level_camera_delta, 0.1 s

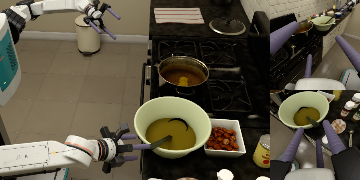R 20 811 674, 71 50 50, 70 -58 -42, 64. L -109 740 1342, 62 16 -77, -76 -13 -64, 116. Camera 989, 1 64 77, 100 -1 0

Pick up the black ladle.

R500500500 L500500500
